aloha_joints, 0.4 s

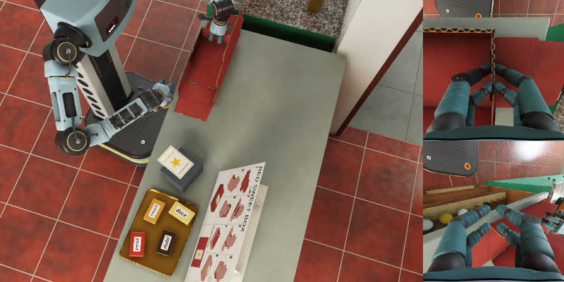R joints 47 55 -87 121 75 -45 -40, 303 -46 42, -9 60 -80, -11 79 60, 9, tips 18 -13 131, 19 12 131, -19 13 131, -19 -13 131. L joints 17 57 -41 112 57 -88 -42, 365 277 19, -9 -1 -100, -15 99 0, 0, tips 18 5 130, 19 -7 131, -19 -5 130, -19 8 130. Torso joints 758. Base. Camera 834 -701 1685, -16 31 -94, 89 45 0
[0.301, 1.001, -0.717, 1.952, 1.001, -1.543, -0.725, 0.00, 0.018, 0.005, 0.130, 0.019, -0.007, 0.131, -0.019, -0.005, 0.130, -0.019, 0.008, 0.130, 0.818, 0.957, -1.522, 2.111, 1.309, -0.777, -0.699, 0.08, 0.018, -0.013, 0.131, 0.019, 0.012, 0.131, -0.019, 0.013, 0.131, -0.019, -0.013, 0.131, 0.758, 0.000, 0.000, 0.000]

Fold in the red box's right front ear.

[0.303, 0.996, -0.720, 1.947, 1.000, -1.545, -0.725, 0.00, 0.018, -0.017, 0.116, 0.019, 0.028, 0.104, -0.019, 0.027, 0.106, -0.019, -0.024, 0.107, 0.818, 0.935, -1.520, 2.098, 1.297, -0.778, -0.683, 0.08, 0.018, -0.013, 0.131, 0.019, 0.013, 0.131, -0.019, 0.013, 0.131, -0.019, -0.013, 0.131, 0.758, 0.000, 0.000, 0.000]
